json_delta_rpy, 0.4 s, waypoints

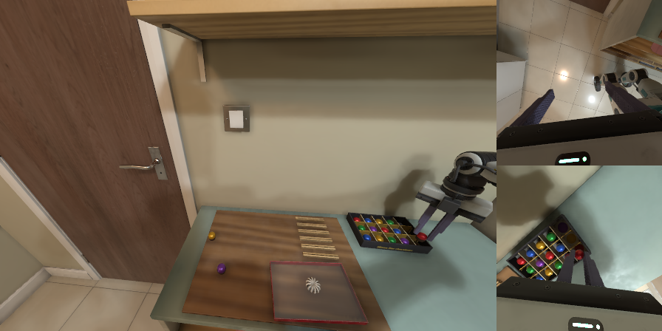R 283 -697 70, 0 0 -100, -96 -29 0, 22. L 271 400 196, 0 0 -100, 0 -100 0, 128. Base. Head -21 30. Camera 154 -32 530, 81 -31 -50, -36 -93 0

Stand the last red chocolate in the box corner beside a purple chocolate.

{"right": {"position": {"x": -0.9, "y": 0.2, "z": -16.2}, "grip": 0.16}, "head": {"pan": 0.1, "tilt": 0.1}}
